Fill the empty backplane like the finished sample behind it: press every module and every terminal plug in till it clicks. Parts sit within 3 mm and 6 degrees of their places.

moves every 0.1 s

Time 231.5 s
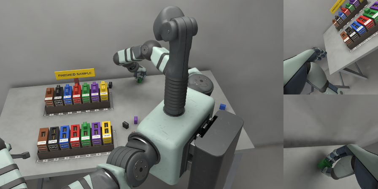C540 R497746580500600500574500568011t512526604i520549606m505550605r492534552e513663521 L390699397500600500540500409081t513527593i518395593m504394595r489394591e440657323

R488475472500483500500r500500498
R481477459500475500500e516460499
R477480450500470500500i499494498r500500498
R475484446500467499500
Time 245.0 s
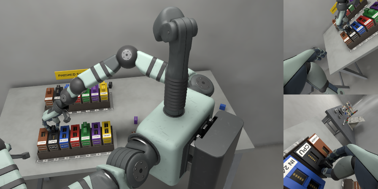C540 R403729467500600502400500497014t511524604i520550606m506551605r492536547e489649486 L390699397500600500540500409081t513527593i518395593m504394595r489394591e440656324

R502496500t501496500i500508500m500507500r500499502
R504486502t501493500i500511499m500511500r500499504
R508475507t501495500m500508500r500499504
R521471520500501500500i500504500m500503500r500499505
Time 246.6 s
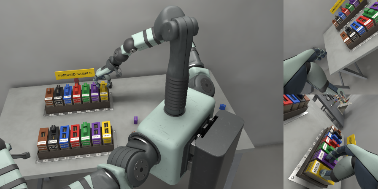C540 R454720533499600501400499507030t513518604i520560606m506561605r492534555e540638525 L390699397500600500540500409081t513527593i518395593m504394595r489394591e440656323

R514504550500502500500
R510507549500503500500
R506510547500503500500
R503514546500502500500
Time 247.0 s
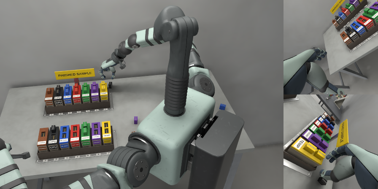C540 R457723554500600500401500511030t513518604i520560606m506561605r492534555e541643528 L390699397500600500540500409081t513527593i518395593m504394595r489394591e440656323

R500519544500502500500
R499527539500502500500
R498533532500502500500
R499534521
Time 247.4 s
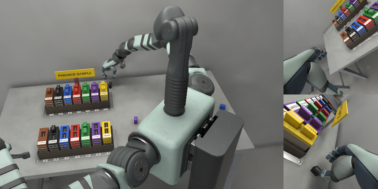C540 R456735569500600499401500513030t513518604i520560606m506561605r492534555e533654529 L390699397500600500540500409081t513527593i518395593m504394595r489394591e440656323

R500530511
R501517503
R501505500
R501499499
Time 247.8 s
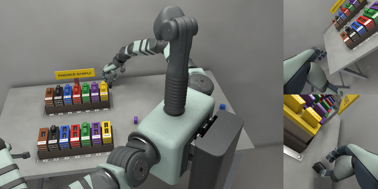C540 R456742571500600500401500514030t513518604i520560606m506561605r492534555e530661530 L390699397500600500540500409081t513527593i518395593m504394595r489394591e440656323

hold
hold
hold
R501508501500502500500t500503500i500496500m500497500
R501516502501503500500t500505500i500494500m500496500
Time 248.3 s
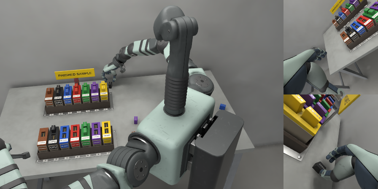C540 R456743571500600500401500515028t513519604i520560606m506560605r492534555e530662530 L390699397500600500540500409081t513527593i518395593m504394595r489394591e440656323

R501518502i500494500m500496500
R501514501500501500500t500504500i500494500m500496500
Rt500504500i500494499m500496500
R501501499t500504500i500494499m500496500
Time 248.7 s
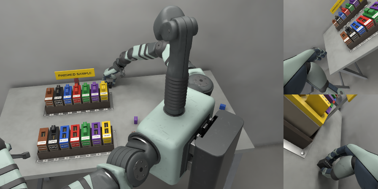C540 R456749572501600500401501517016t513524604i520552605m506555605r492534555e528666529 L390699397500600500540500409081t513527593i518395593m504394595r489394591e440656323

Rt500504500i500494500m500496500
Rt500499500i500501500m500496500
Ri500501500m500495500
Rt500505499i499497499m500499500
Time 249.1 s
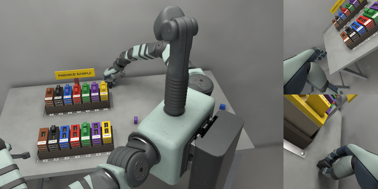C540 R456749572500600500401500517015t513523605i520551605m506551605r492534555e528666529 L390699397500600500540500409081t513527593i518395593m504394595r489394591e440656323

Rt501511498i499494499m499499499r500500499
Rt501515496i499492498m499498498r500500497
Ri499493498m499496498
Ri499492497m500494497
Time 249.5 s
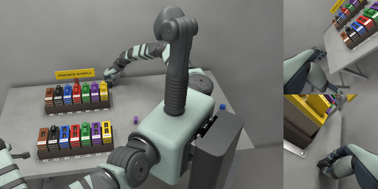C540 R456749572500600500401500517011t512526604i520550606m505552605r492534553e528666529 L390699397500600500540500409081t513527593i518395593m504394595r489394591e440656323

Rm500494498r500500498
Rr500500498
hold
Rm500495498r500500498
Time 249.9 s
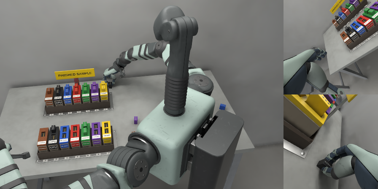C540 R456749572500600500401500517011t512526605i521549606m505551605r492534551e528666529 L390699397500600500540500409081t513527593i518395593m504394595r489394591e440656323

R501492498
R501480497
R501464494i498493498r500501498e511478501
R501451489e513468499
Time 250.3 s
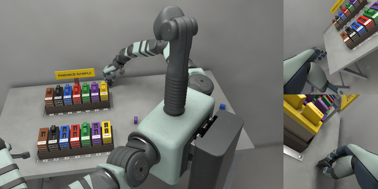C540 R456742571500600500401500517011t512526605i521549606m506551605r492534549e531661530 L390699397500600500540500409081t513527593i518395593m504394595r489394591e440657323

R499445480500498500500e513462496
R497448471500497500500
R495456463500497500500i498492497r499501499
R493464458500497500500
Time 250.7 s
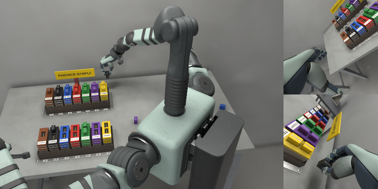C540 R454721560500600500401500513011t512526605i520549606m506551605r492535547e537645528 L390699397500600500540500409081t513527593i518395593m504394595r489394591e440656323

R491472453500496500500
R489480449500496500500
R487486447499496500500
R486491446499495500500
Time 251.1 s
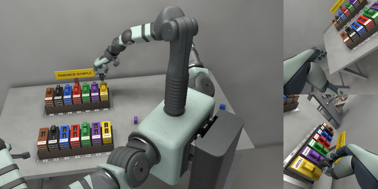C540 R450711539500600501400500508011t512526605i520549606m506551605r491536547e538636524 L390699397500600500540500409081t513527593i518395593m504394595r489394591e440656323

R483494445499495500500e484493491
R480497445500495500500
R477500445500495500500
R475501444500495500500
